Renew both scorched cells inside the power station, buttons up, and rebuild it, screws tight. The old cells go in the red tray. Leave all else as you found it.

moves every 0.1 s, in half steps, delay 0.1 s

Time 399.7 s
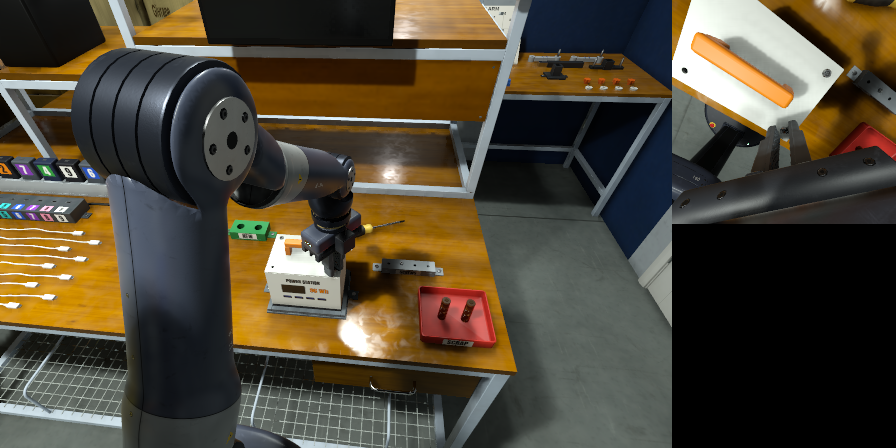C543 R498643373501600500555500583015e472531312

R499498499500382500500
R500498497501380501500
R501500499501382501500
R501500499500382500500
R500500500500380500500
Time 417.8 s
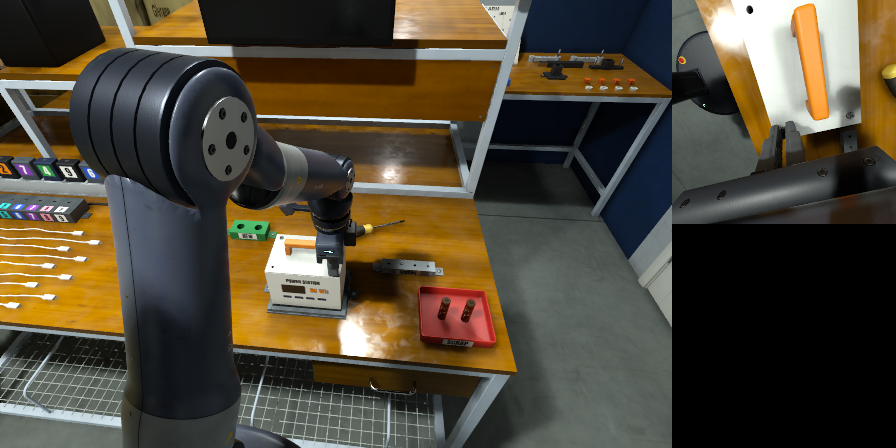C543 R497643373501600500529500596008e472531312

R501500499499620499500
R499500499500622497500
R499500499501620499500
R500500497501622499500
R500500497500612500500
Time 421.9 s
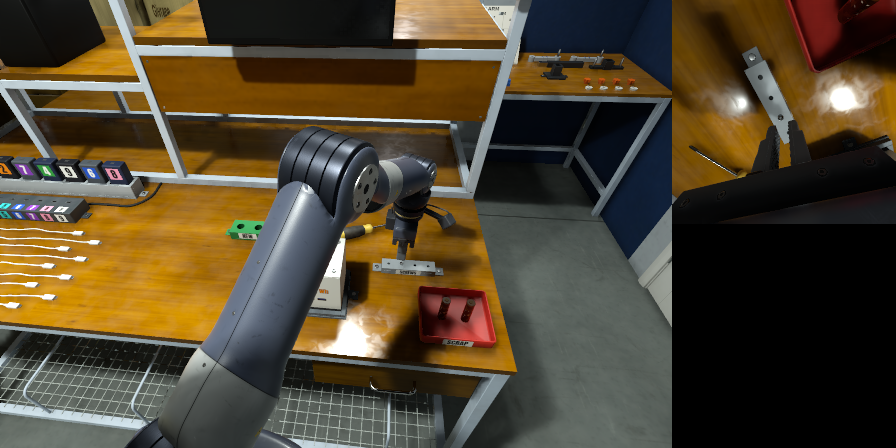C543 R538665401499600500483499401015e499564341

hold
hold
hold
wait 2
R498496496
hold
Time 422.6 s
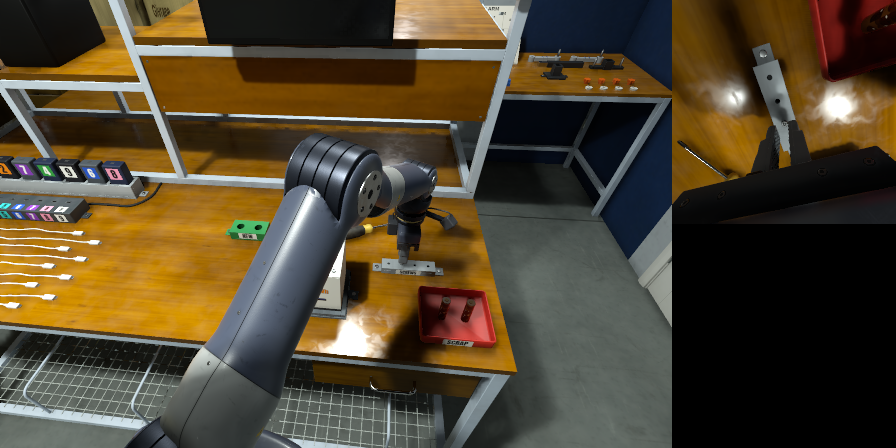C543 R539667401499600499488499401015e500564341

hold
hold
R500512497
R500522497
R500522497
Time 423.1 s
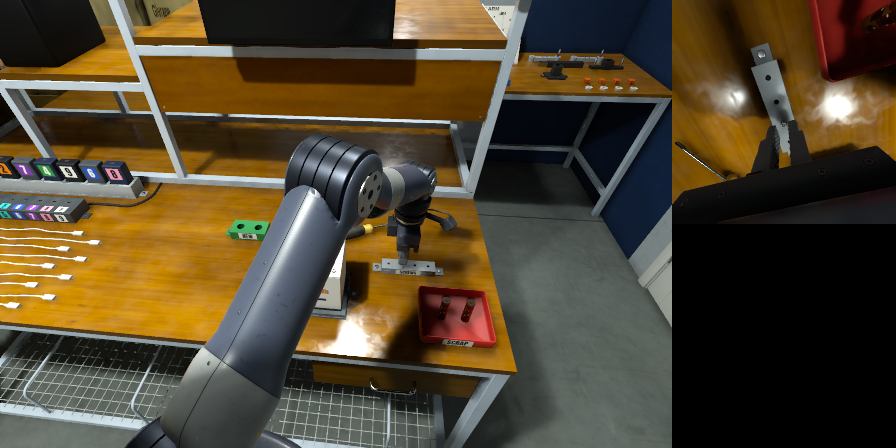C543 R538669401499600499488499401015e500564341

R500516497
R500508497
hold
hold
R499498499500500500485
hold
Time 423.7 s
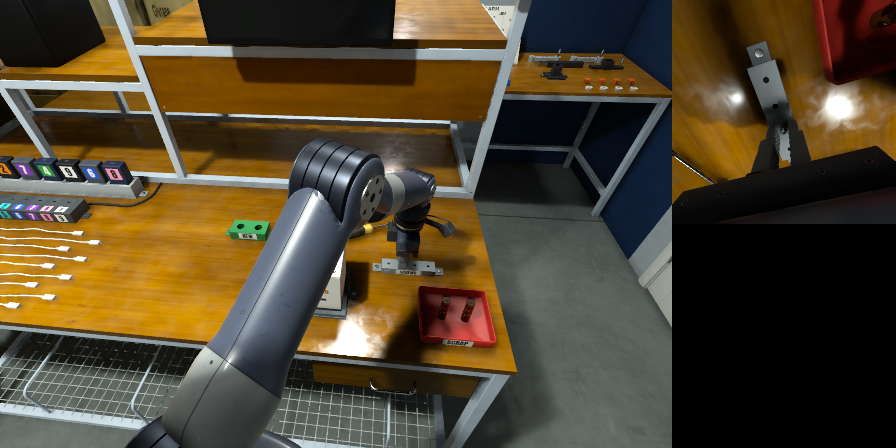C543 R539672401499600499488499401013e500566342

hold
hold
R500490497
R499478499
R491458495501492499500
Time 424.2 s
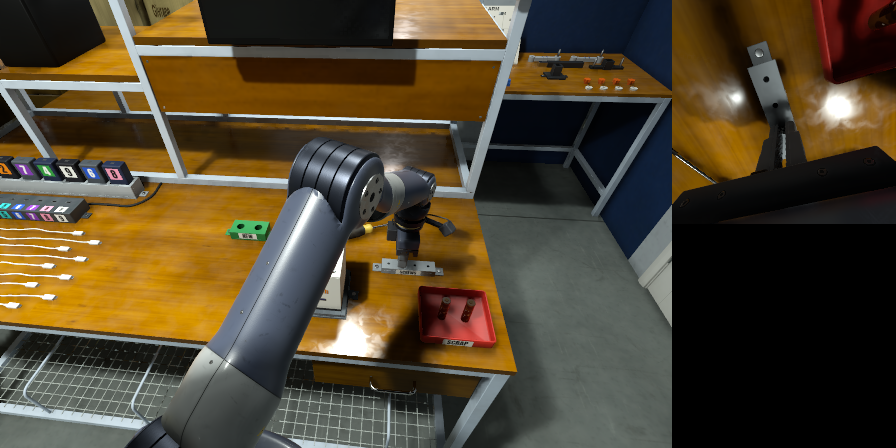C543 R538671401499600499488499401008e500566342

R478438491501480499500
R460426485500470500500
R440424480499462501500
R428424475499460501500
R427424473501458501500
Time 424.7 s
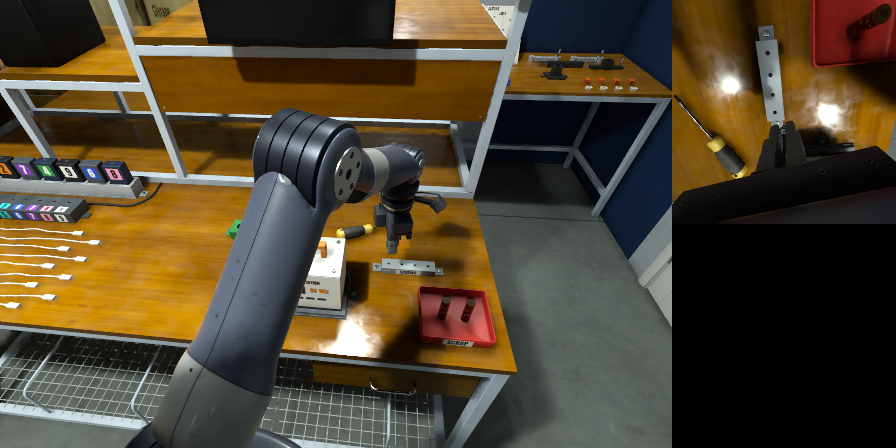C543 R528654398499600499513499401008e493554336

R427424473501458501500
R427426473499460501500
R427428473499460501500
R425430472500458500500
R419442469500458500500
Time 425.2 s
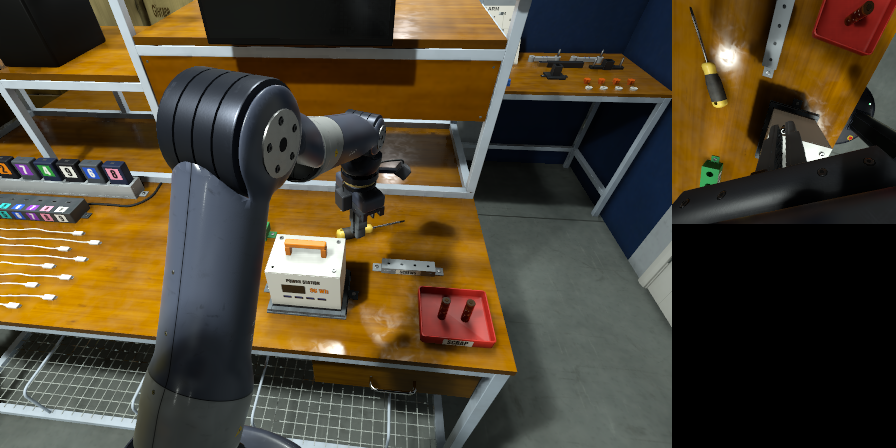C543 R506632390500600500553500415008e476536320

R412462468499460501500
R405480467499460501500
R401492466499458501500
R402498464499460501500
R404502466501460501500
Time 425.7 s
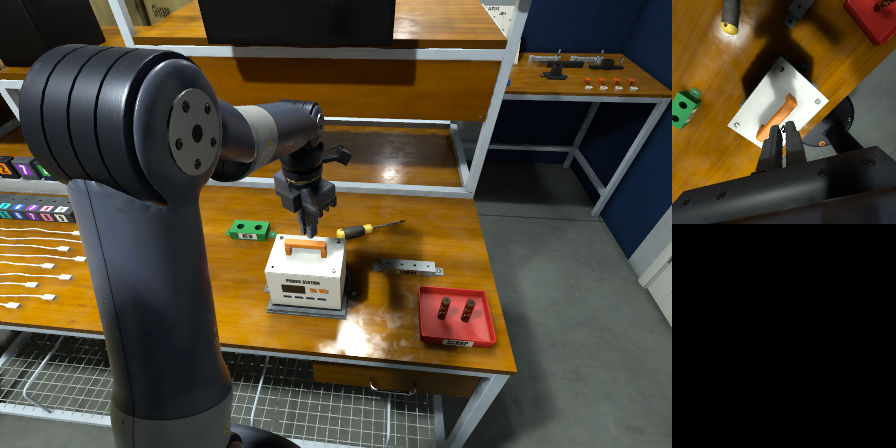C543 R480626381500600499581499442008e464528309

R417514470501462501500
R441530478499470501500
R464540489499476501500
R481544494501478501500
R493536496501484501500
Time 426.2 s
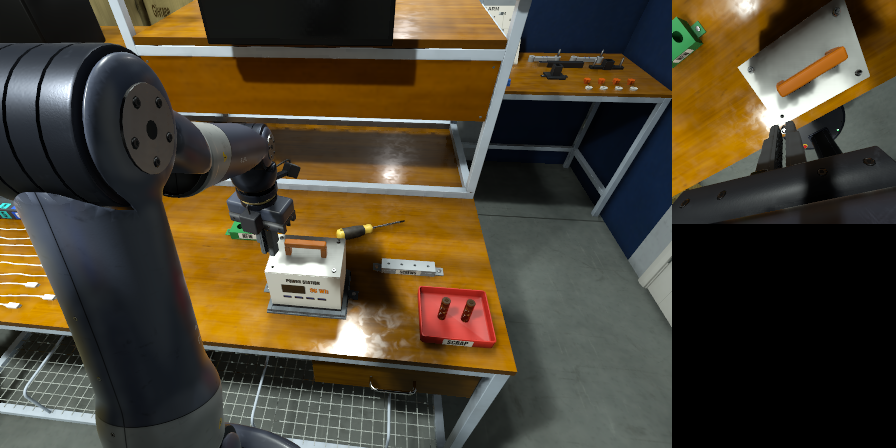C543 R465635376500600499595499467008e460528307

R500518497
hold
R501498499
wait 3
R503500500
hold
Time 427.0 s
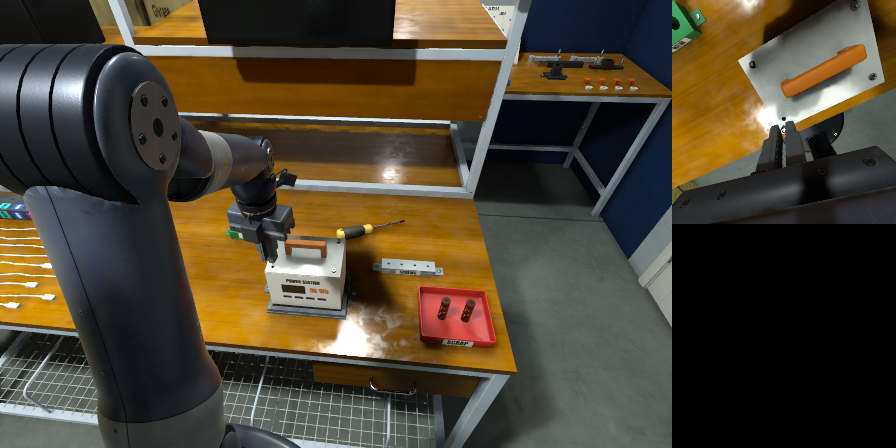C543 R465637376500600499595500470008e460528309

hold
hold
R501510501
R503520503
R503520503
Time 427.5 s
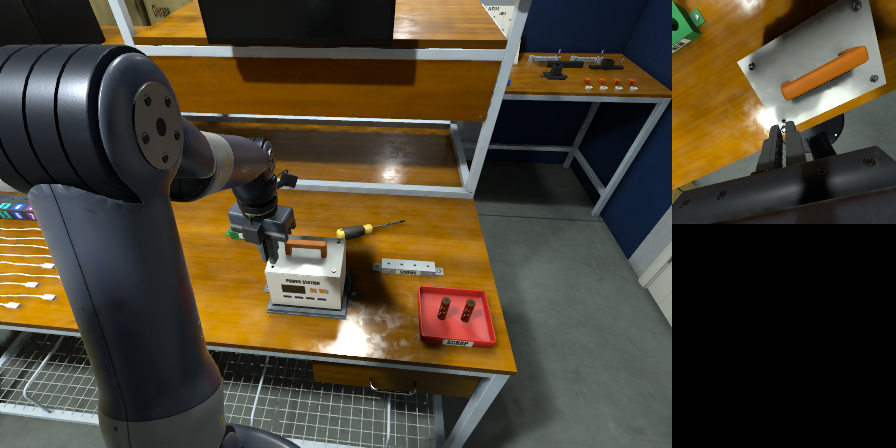C543 R465639377500600499595500470008e460529310

R501514501
R501510499
R501510499
hold
hold
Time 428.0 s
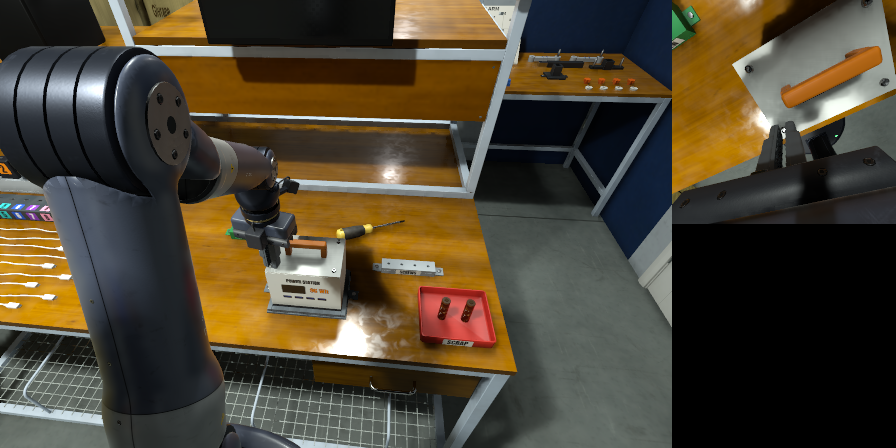C543 R465642377500600499595500470008e460530312

hold
R501500499500550500500
R501500499500600500500
R501500499500618497500
R501500499500616497500
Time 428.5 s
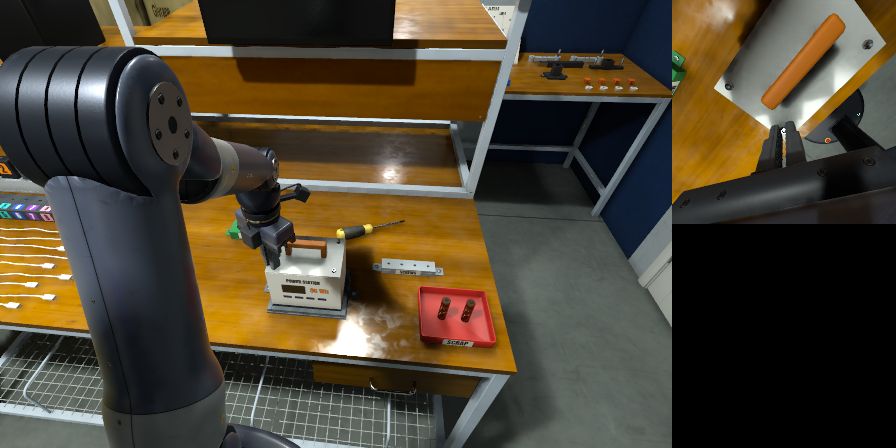C543 R466642377499600499563500423008e460530312

R501500499500620500500
R500500500500620500500
R500500500499620499500
R500500500499620499500
R500500500501618499500
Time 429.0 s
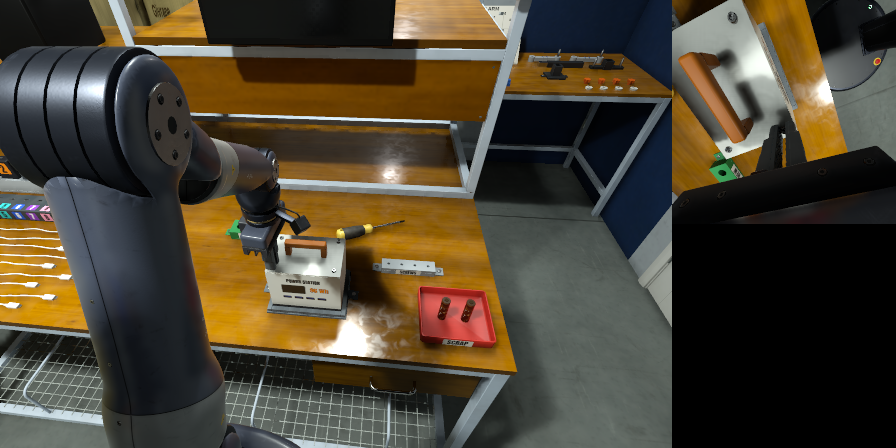C543 R466642377499600500458499409008e461530312

R500500500501620499500
R501500499500620500500
R501500499500620500500
R500500500500618500500
R500500500501620499500
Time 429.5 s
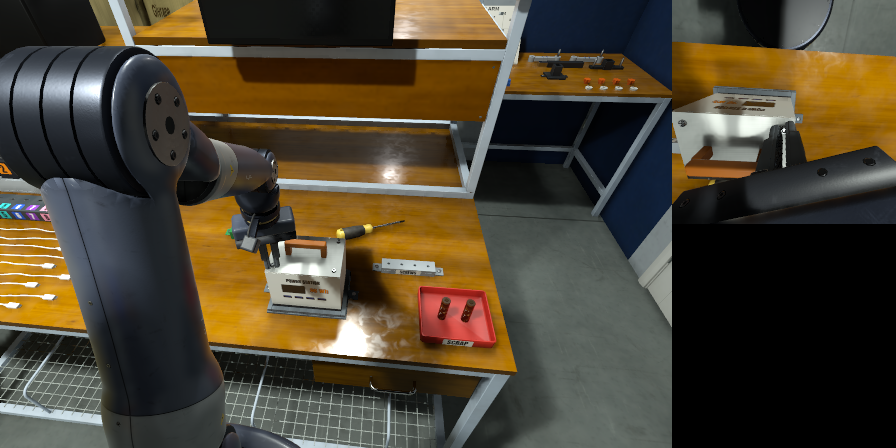C543 R465642377499600501401500488008e460529312

R501500501501620499500
R503500500500620500500
R503500500500622500500
R503500500500620497500
R503500500500618497500
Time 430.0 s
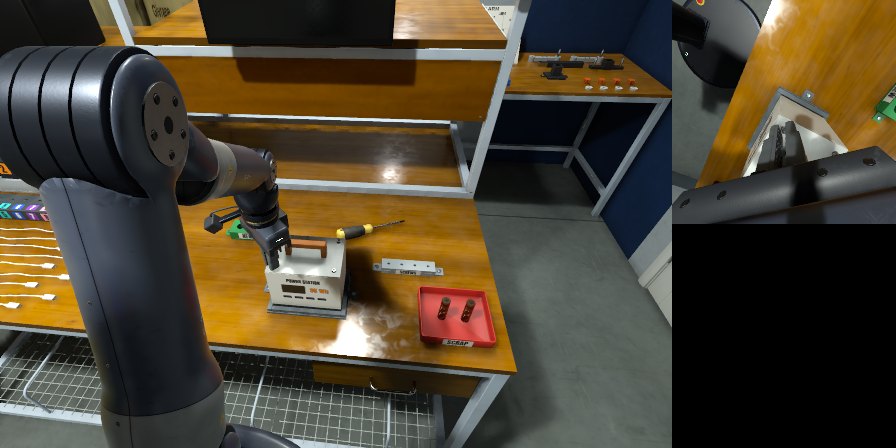C543 R465642377501600501455500589008e460529312

R503500500501620499500
R503500500500620500500
R503500500500618500500
R503500500500620497500
R503500500500622497500
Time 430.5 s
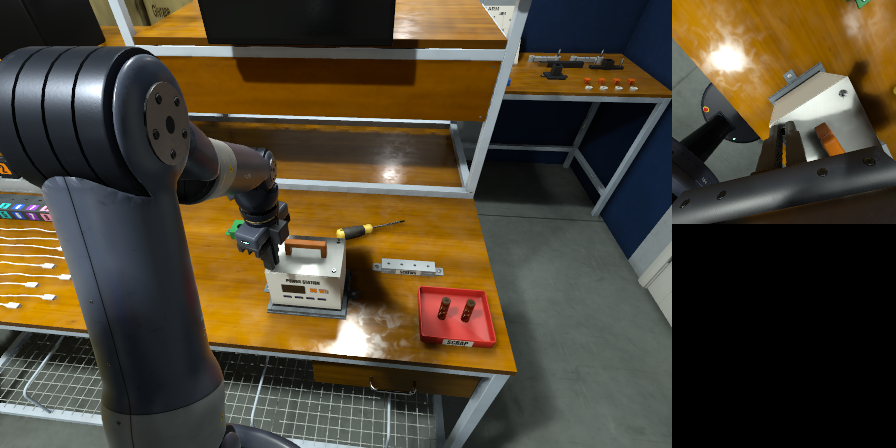C543 R465642377501600499561500579008e460530312

R503500500500622497500
R503500500501610499500
R503500500501568499500
R501500499500528500500
hold
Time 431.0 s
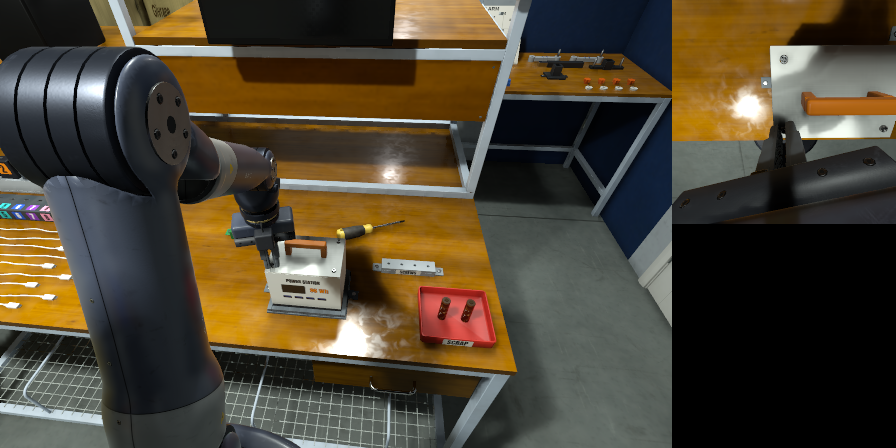C543 R465643377500600499599500515008e460530313

hold
R503500500500448500510
R503500500500400500508
R501500499501380501500
R500500497501378501500
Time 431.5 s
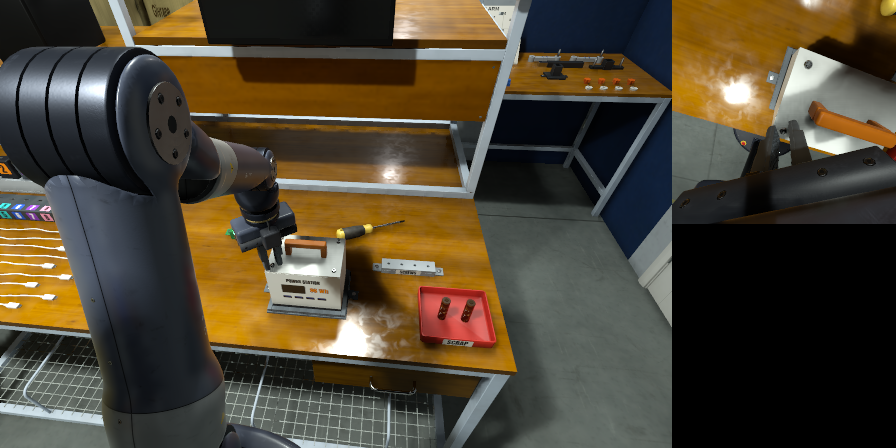C543 R466643377501600499575500566016e460530312

R501498499500378500500
R501498499500380500500
R501498499499382501500
R501500499499380501500
R501500499500380503500
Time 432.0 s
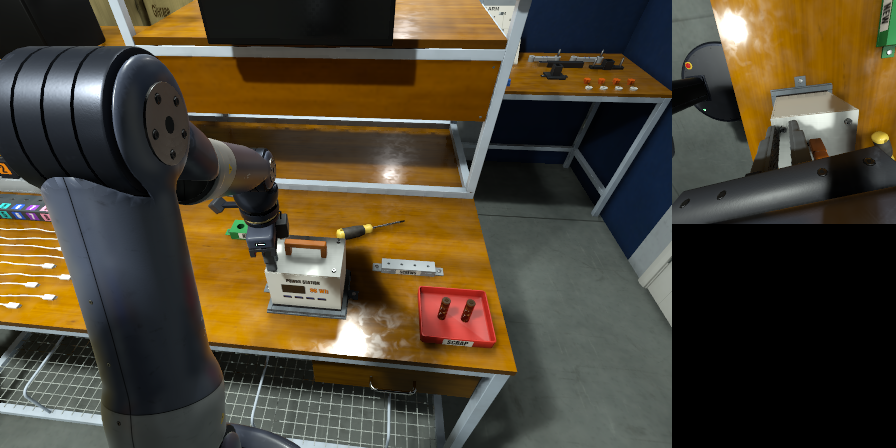C543 R466642377501600500472500596016e460530312

R500500497500380503500
R500498497500380500500
R500498500500382500500
R500498500501382501500
R501500499500382503500
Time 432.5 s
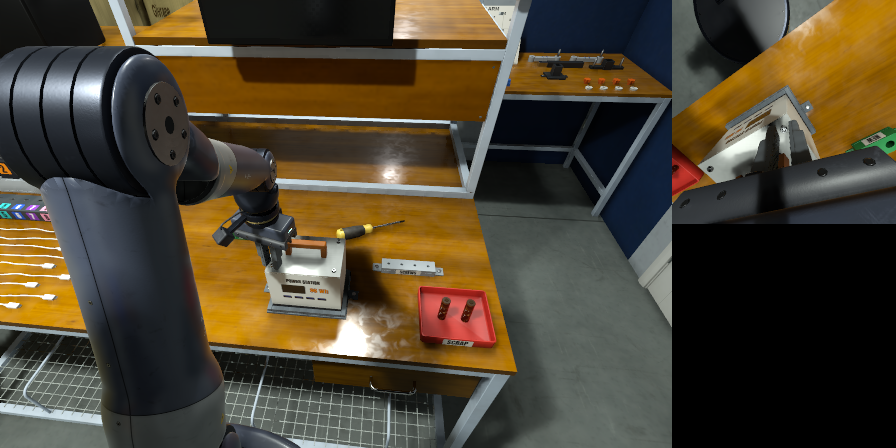C543 R465642377500600501402500517016e460529312

R501500499500378500500
R501500499500378500500
R500498497500380500500
R501498499500378503500
R501500499500378503500
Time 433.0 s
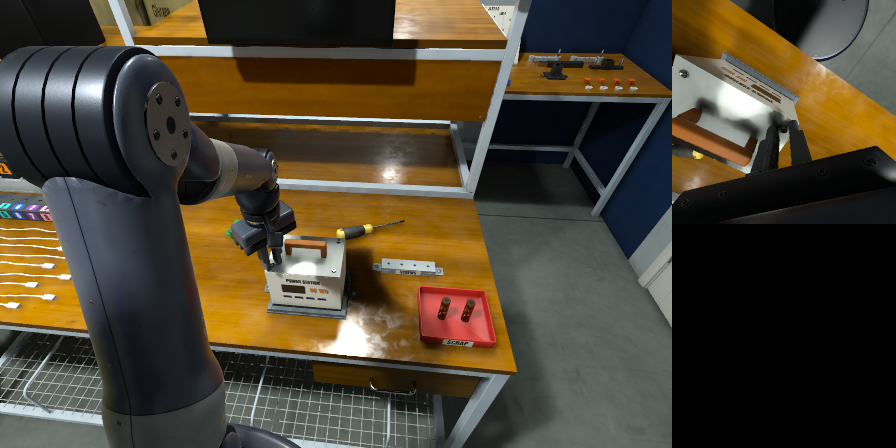C543 R465642377499600500442500419016e461530312

R501500499500378500500
R500498497500382500500
R500498497500382500500
R501500499501380501500
R501500499501378501500
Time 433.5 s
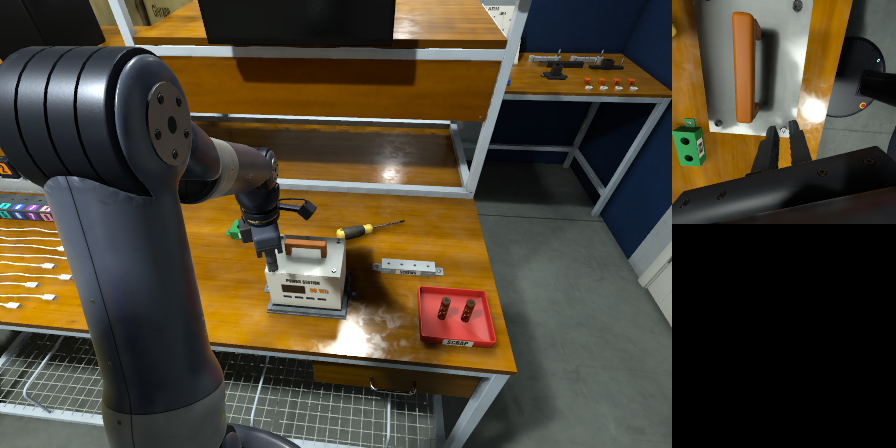C543 R465642377500600499538499407016e460530312

R501500499499378501500
R501498499499388501500
R500498500501428501500
hold
R501500499
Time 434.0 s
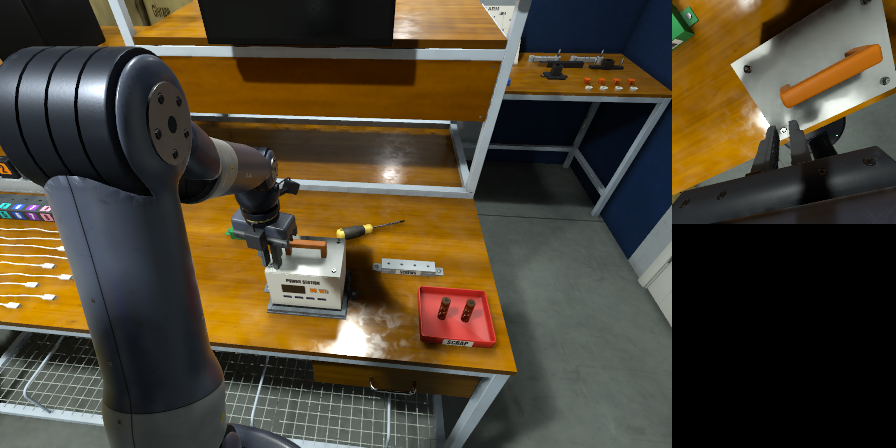C543 R465642377500600499595500470016e460530312

R501500499500500500500
hold
R501500499500500500484
hold
hold
R501498499
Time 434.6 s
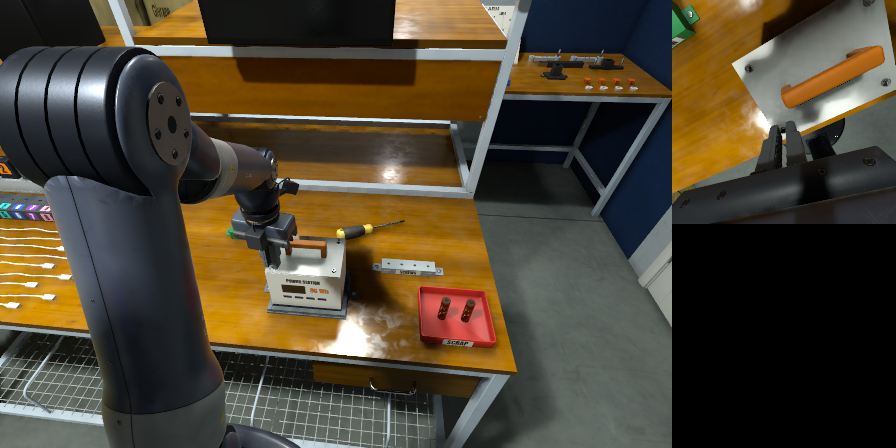C543 R465643377500600499595500470008e460530312

R501498499500508500500
R501498499500550500500
R501498499500596500500
R501498499499616499500
R501498499499620499500
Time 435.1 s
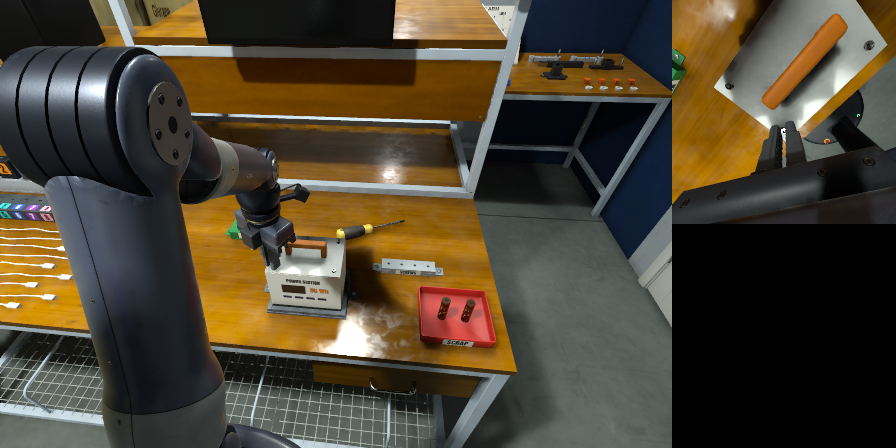C543 R466643377499600499563500422008e461530312

R500498500500620497500
R500500500500620497500
R500500500500618500500
R501498499500618500500
R501500499501620499500
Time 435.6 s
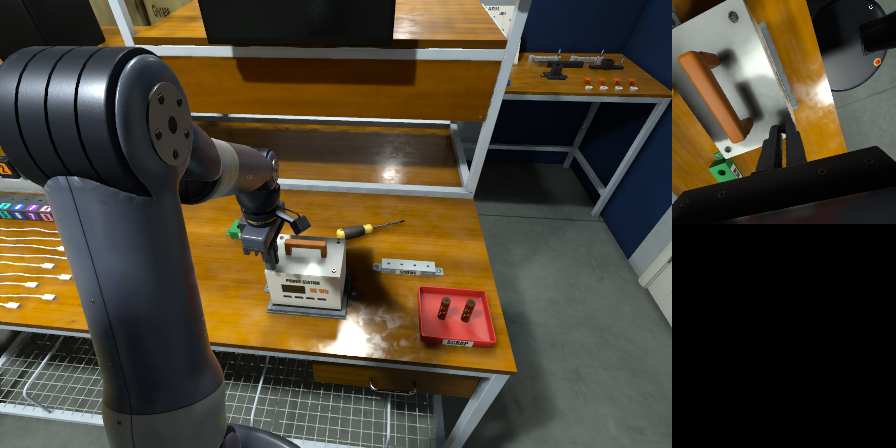C543 R465643377499600500468499405008e461530312

R500500500501622499500
R500500500500620500500
R500500500500618500500
R503500500500622500500
R503500500500622500500
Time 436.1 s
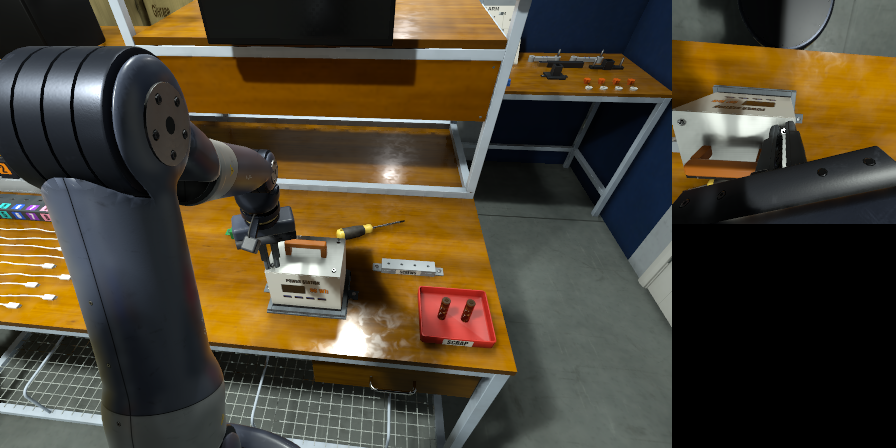C543 R465643377500600501401500487008e460529312

R503500500499620499500
R503500500500620497500
R503500500500620497500
R503500500501620499500
R503500500501622499500
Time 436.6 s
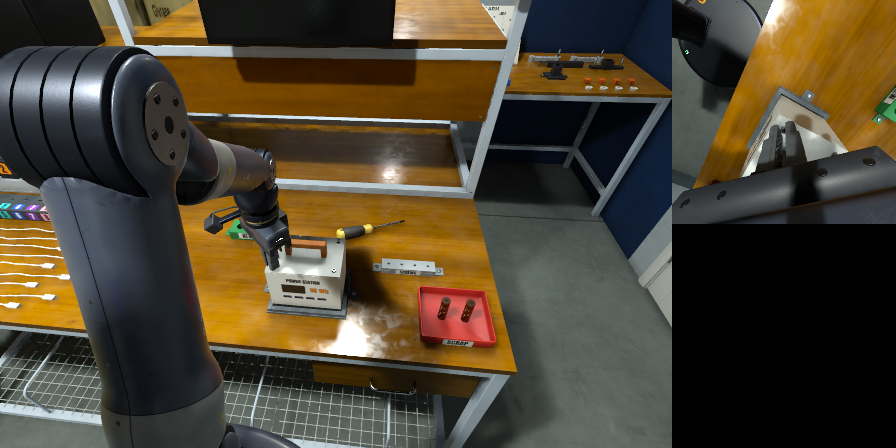C543 R465643377501600500455500589008e460530312

R503500500501620499500
R503500500500620497500
R504500498499622499500
R504500498500620500500
R504500498501620499500
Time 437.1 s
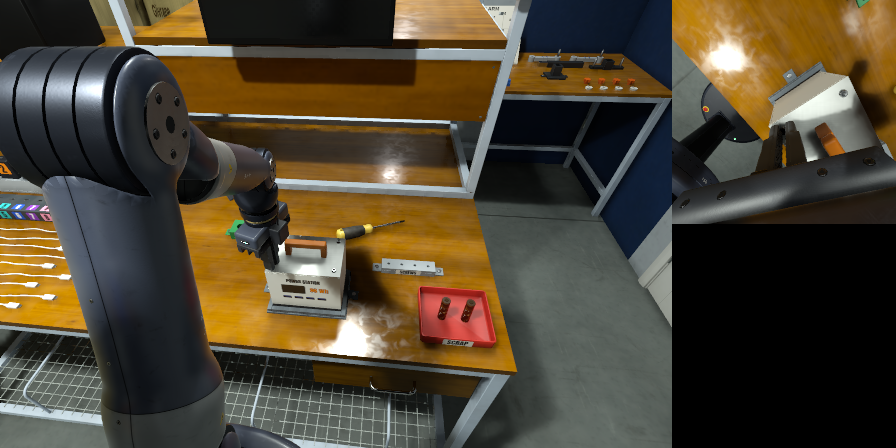C543 R465643377500600499561500579008e460530312

R503500497500620497500
R501500499500612497500
R501500499499570499500
R501498499500526500500
R501498499500504500500
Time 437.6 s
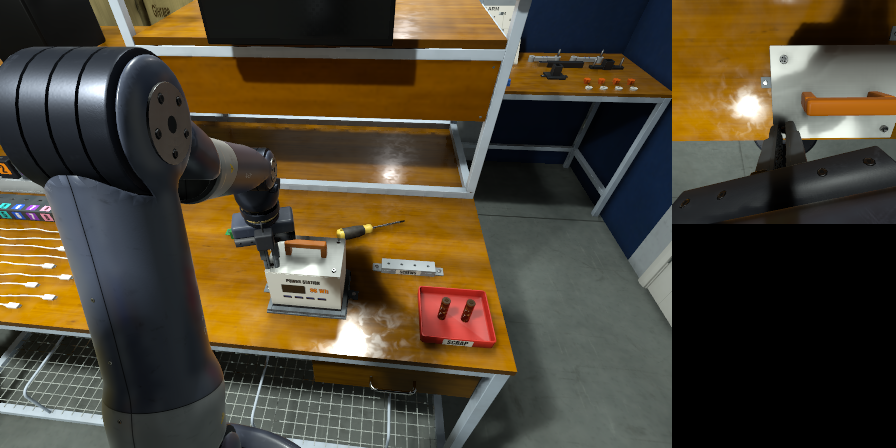C543 R465643377500600499599500515008e460530313

hold
R501498499500492500510
R503498497500450500507
R501500499500406500500
R501500499501384501500
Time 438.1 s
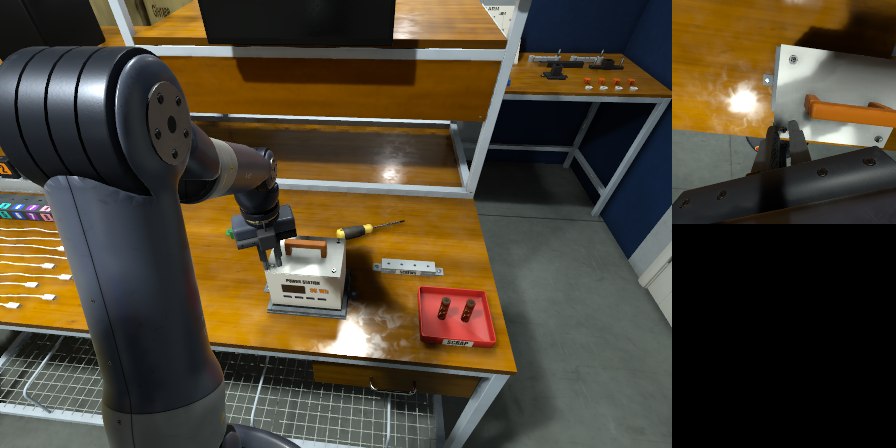C543 R466643377501600499592500539015e460530312

R501500499500380503500
R501498499499380501500
R501500499500380500500
R501500499501380501500
R501500499500382503500
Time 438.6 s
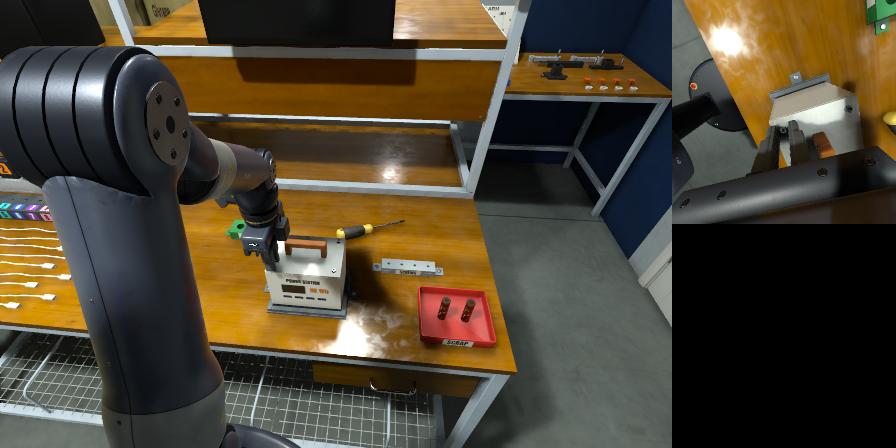C543 R466643377501600500493500600015e460530312

R500498500500382500500
R500498500500382500500
R500500497500378500500
R501500499500380503500
R500498500500382503500
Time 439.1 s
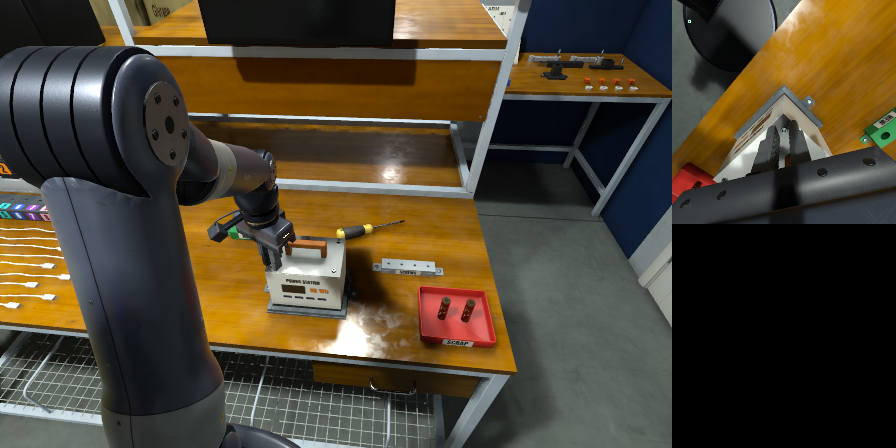C543 R466643377500600501408500538015e460529312

R500498500500380500500
R501500499500380500500
R501500499499380501500
R501500499500380503500
R500498497501382501500
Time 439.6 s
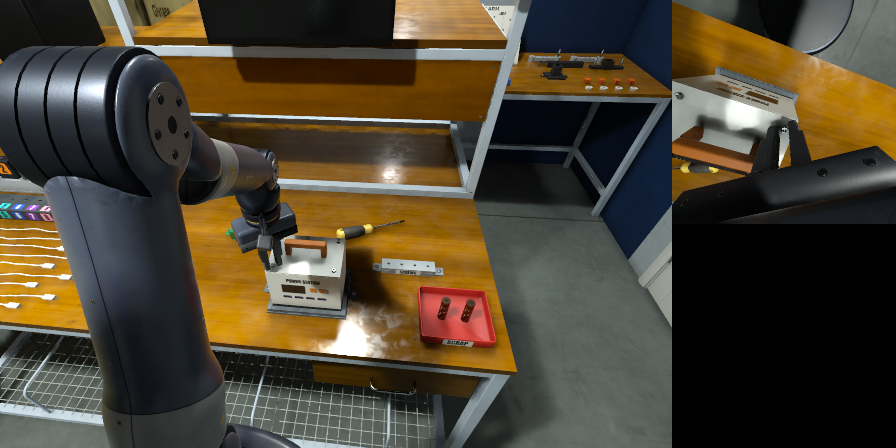C543 R465643377499600500426499433015e461530312

R500498497500382500500
R500500497500380500500
R501500499501380501500
R501498499501378501500
R501498499500378500500
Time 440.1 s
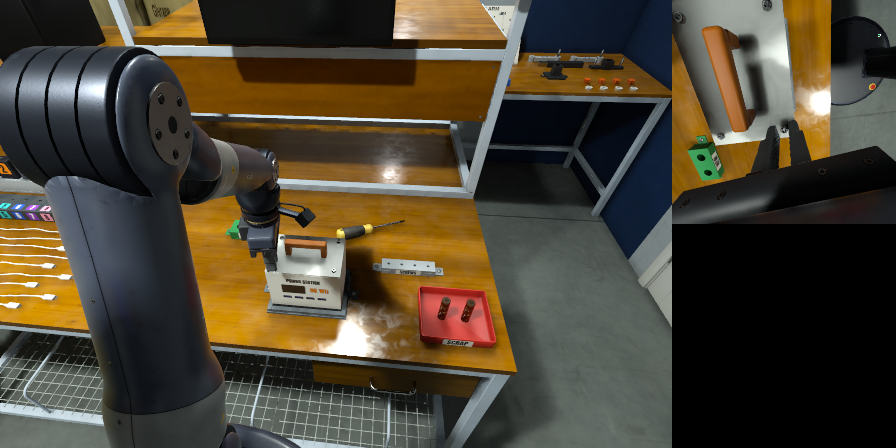C543 R465643377499600500527500404015e461530312

R501500499500378500500
R501500499499380501500
R501500499499390501500
R501498499501428501500
hold
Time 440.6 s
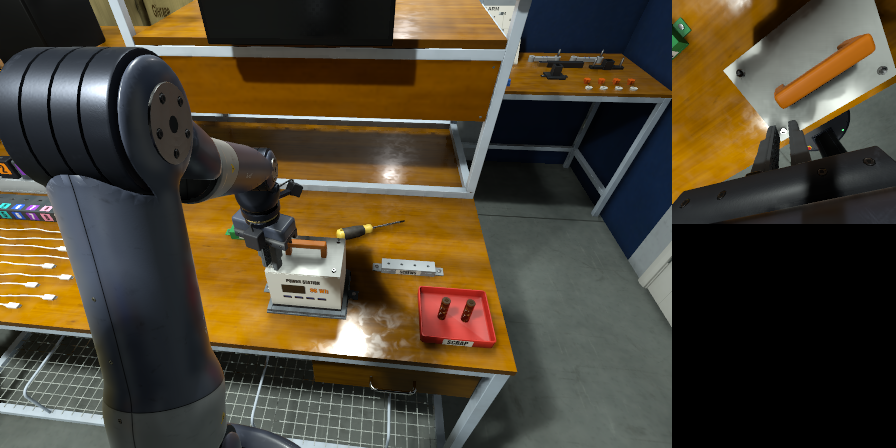C543 R466643377500600499595500468015e460530313

R501498499500496500500
hold
R500500500
R500500500500500500485
hold
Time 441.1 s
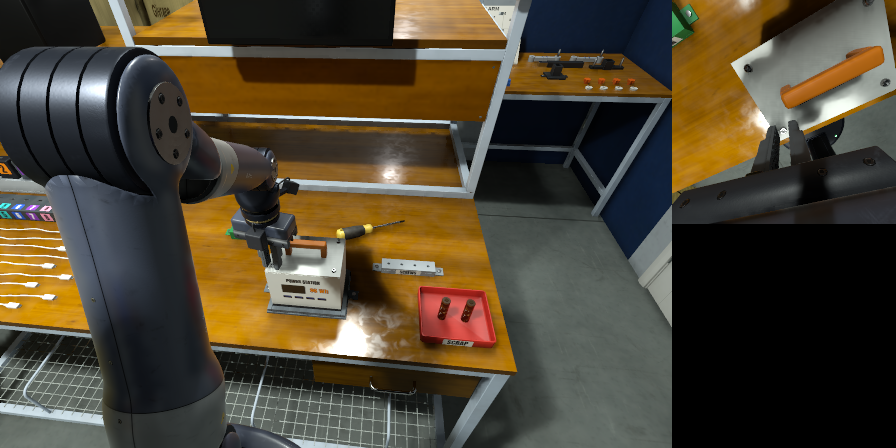C543 R466643377500600499596499470013e460530313

hold
hold
R501498499501510501500
R501498499500550500500
R501500499501594499500
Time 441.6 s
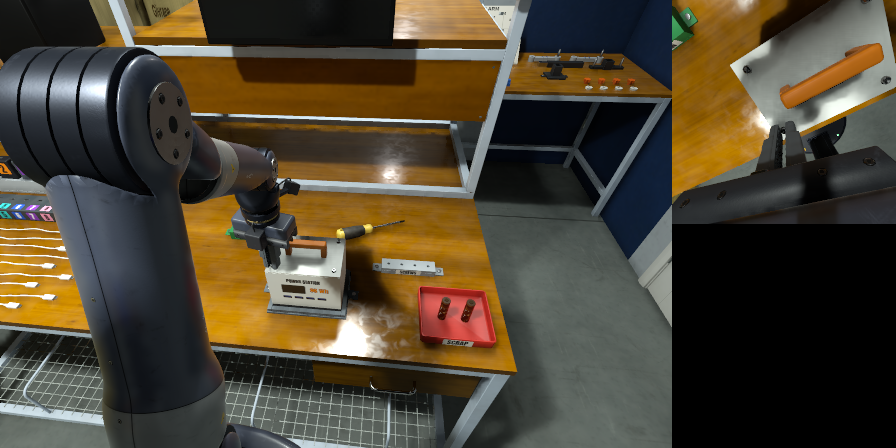C543 R465643377500600499590500456007e460530313

R501500499500616497500
R501500499500620500500
R501500499500618500500
R501500499499620499500
R500500500499618499500
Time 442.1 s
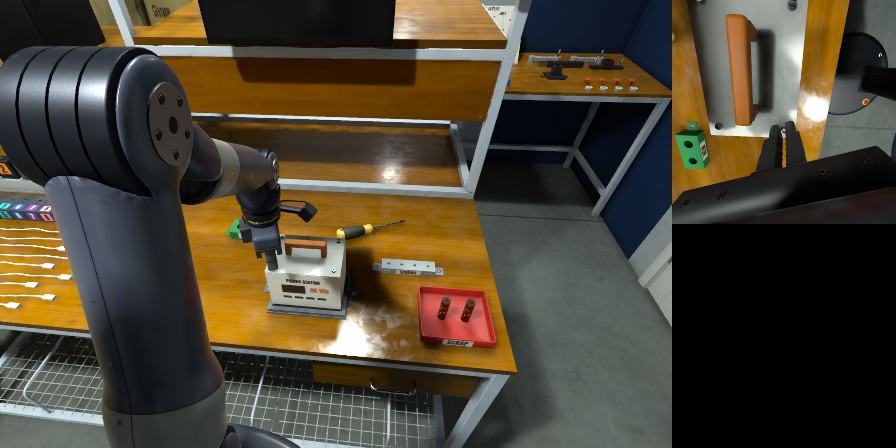C543 R466643377499600500512500401007e461530312

R500500500499620499500
R500500500501618499500
R500500500501622499500
R500500500500620500500
R500500500500622500500
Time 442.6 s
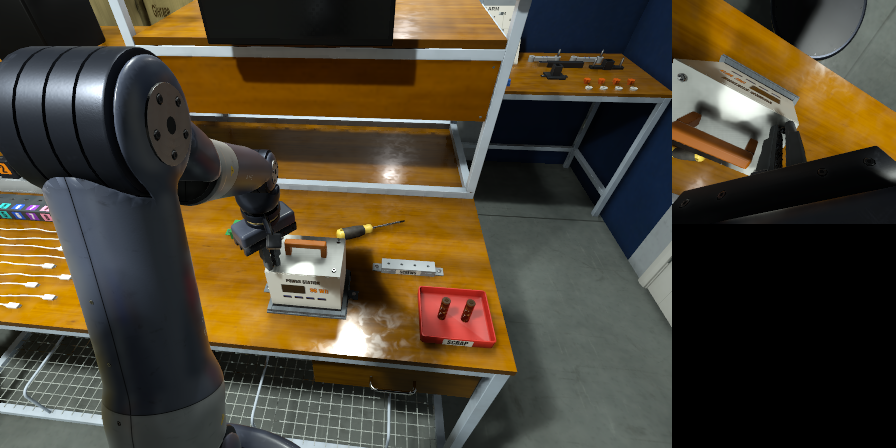C543 R465643377499600501410500456007e460530312

R503500500500618500500
R503500500501620499500
R503500500500620497500
R503500500499620499500
R503500500500620500500
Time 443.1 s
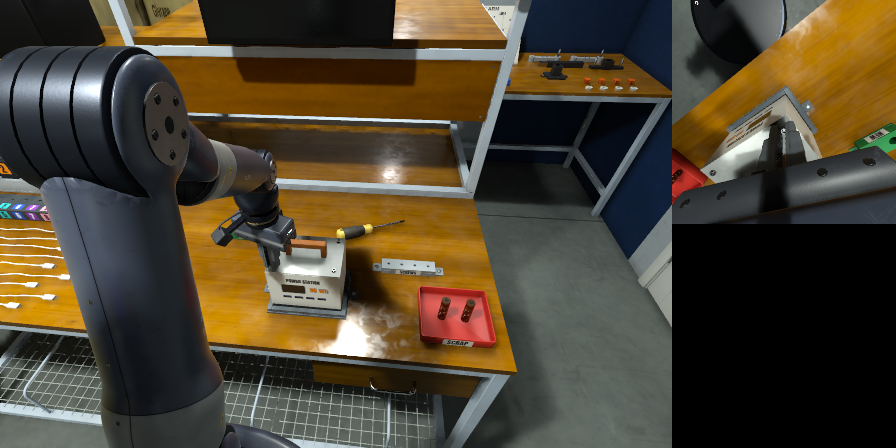C543 R465643377500600500415500552007e460530312

R503500500501620499500
R503500500501622499500
R503500500500618497500
R504500498500622497500
R504500498501618499500
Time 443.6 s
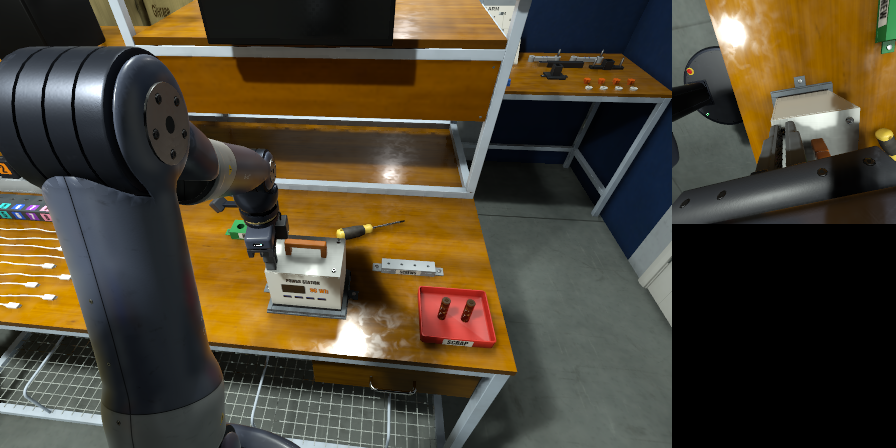C543 R465643377501600500522500598007e460530312

R504500498501618499500
R504500498499620499500
R503500497499618499500
R503500497500614497500
R503500497500572497500
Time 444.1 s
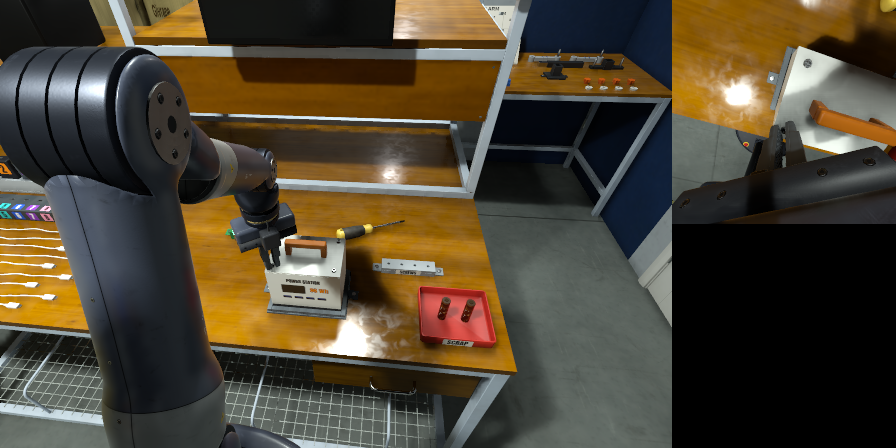C543 R465643377500600499596500526007e460530313

R503500497500526500500
hold
hold
R501500499500450500510
R501500499500400500508
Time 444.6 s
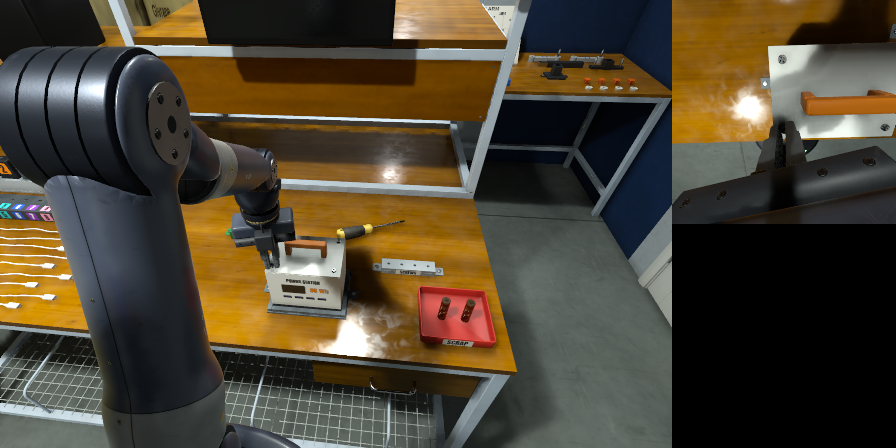C543 R465643377500600499598500518008e460530313

R501500499500380500500
R501498499500380500500
R501498499499380501500
R501500499499380501500
R501500499501382501500
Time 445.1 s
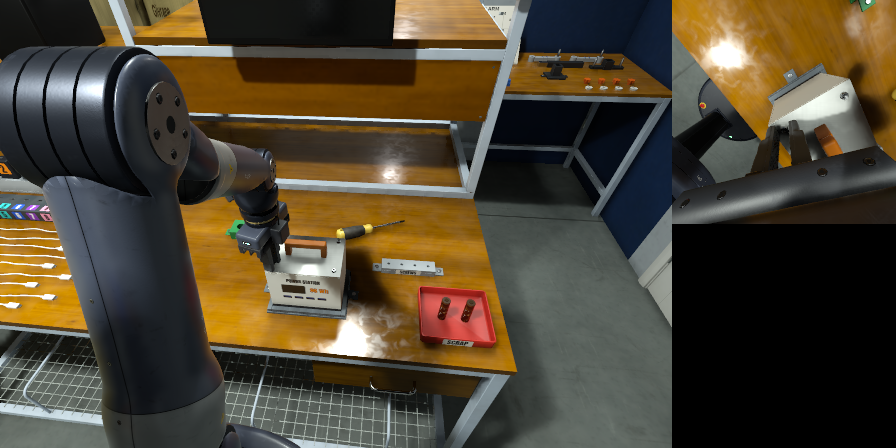C543 R466643377501600500516500599016e460530312

R501498499501382501500
R501498499500380500500
R500500500500378500500
R500500500499380501500
R501498499499382501500
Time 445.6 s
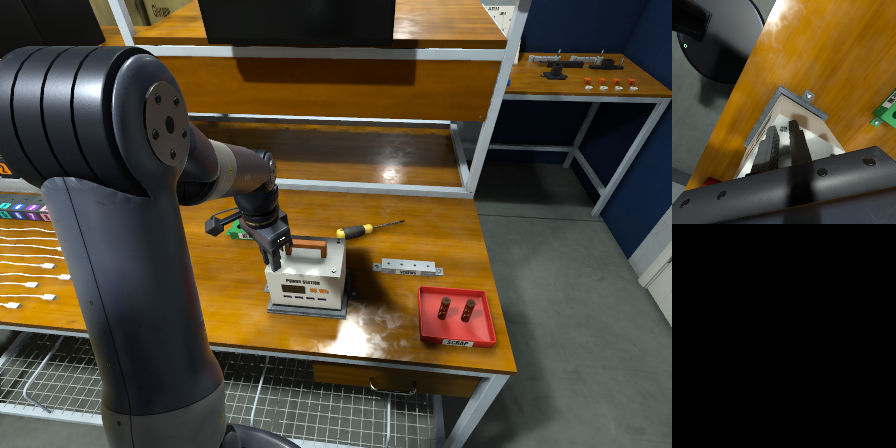C543 R466643377501600501418500558016e460530312

R501498499500380503500
R500500497501378501500
R500500497500382500500
R501498499500380500500
R500498500500382500500
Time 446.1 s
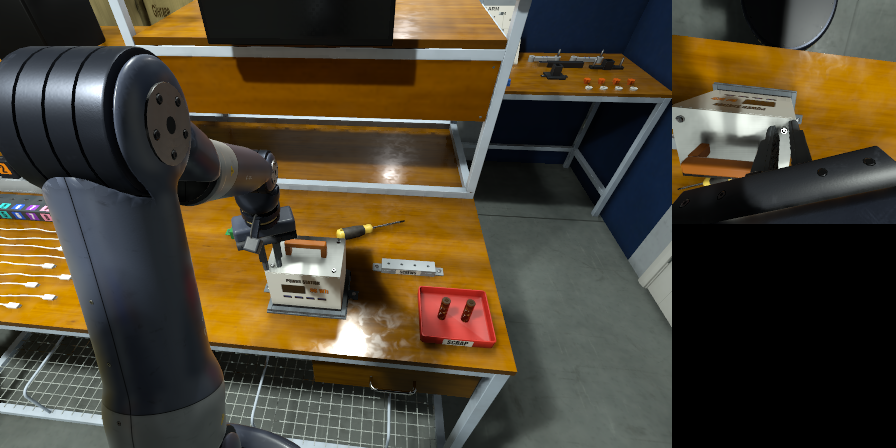C543 R465643377499600501412500452016e460530312

R501500499500378503500
R501500499499380501500
R501500499500378500500
R500500497501380501500
R500498497501382501500
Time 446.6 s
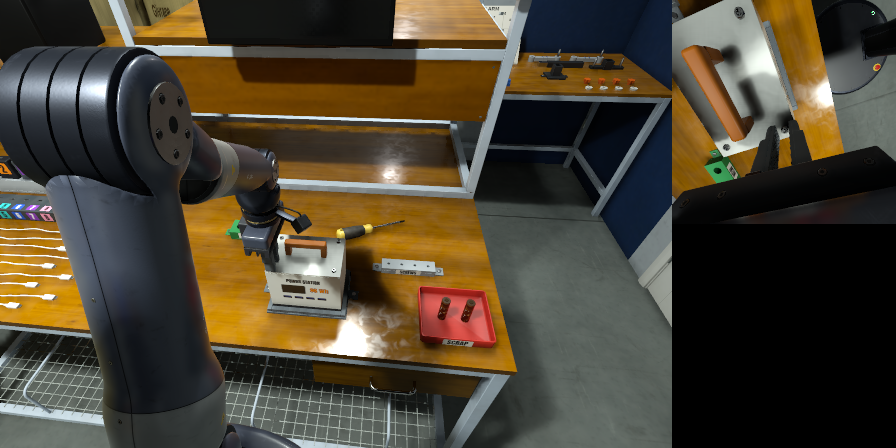C543 R465643377499600500495500400016e461530313

R501498499500380500500
R501500499500382500500
R501500499499380501500
R501498499500388503500
R501498499501430501500
